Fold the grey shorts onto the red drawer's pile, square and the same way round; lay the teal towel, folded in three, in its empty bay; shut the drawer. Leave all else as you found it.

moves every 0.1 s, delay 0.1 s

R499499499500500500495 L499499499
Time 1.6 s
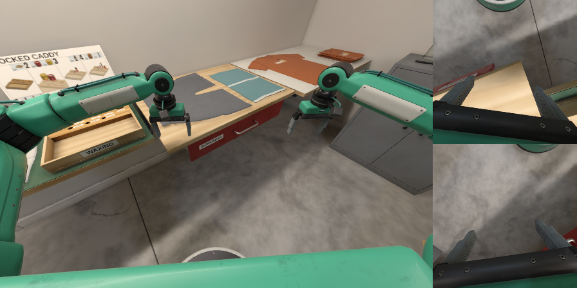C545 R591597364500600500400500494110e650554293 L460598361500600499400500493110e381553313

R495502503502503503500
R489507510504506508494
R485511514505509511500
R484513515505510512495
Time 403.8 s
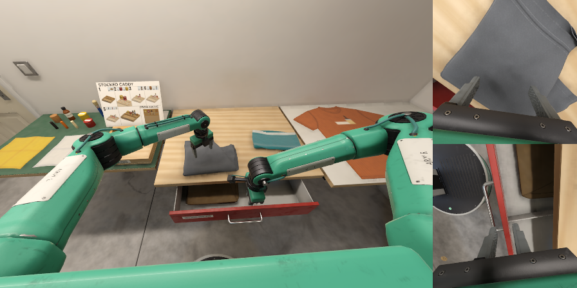C545 R539656318500600500493500600029e623563322 L484652383500600500580500561091e412583325

R502540475 L506507496501517500500e506500502
R502539478 L506507496501517500503
R501525487 L505507496500517500500
R500509495 L505508496500517500503
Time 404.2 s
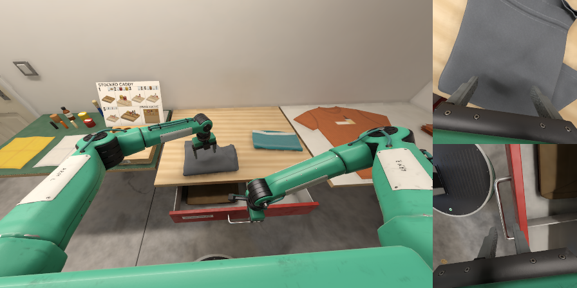C545 R540672308500600500493500600029e621575321 L487655382500600500592500539097e414583325

L505508496500517500500
L505507496500516500500
L503504497500510500500
hold
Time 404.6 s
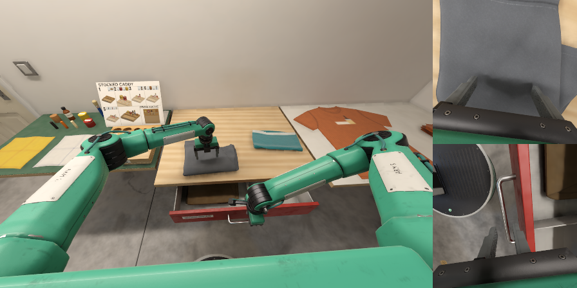C545 R540675307500600500493500600029e621577321 L489659381500600500599500515100e416584325

hold
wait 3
R499500500 L499499500
hold
hold
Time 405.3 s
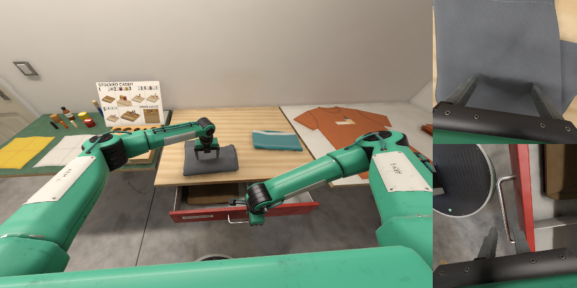C545 R540675308500600500493500600029e620577321 L489659381500600500599500512100e417585325

hold
R499511498e495505502 L500504499
R499523498e493512502 L499509499
R500529498e491517501 L499511499
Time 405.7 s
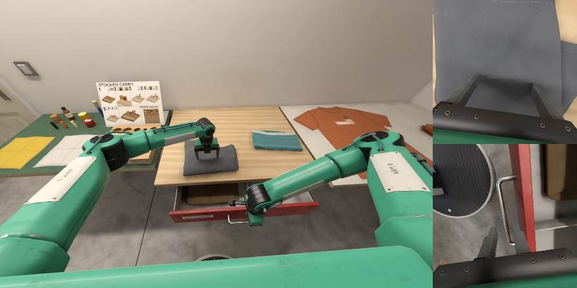C545 R540678307500600500493500600029e620578321 L489661381500600500599500512100e417585326

R500528499 L499509499
R500525499 L499506499
R499519499500500500497 L499505499
R499513499 L499504499
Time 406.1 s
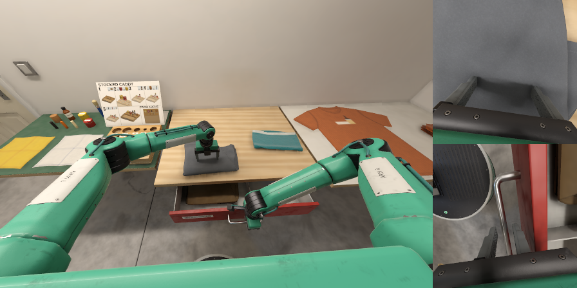C545 R540690307500600500493500600029e617585321 L489664381500600500599500512100e418587325

R499507499501500500493 L500503499
R500503500 L500502499
R500500500500500500493
L499501499
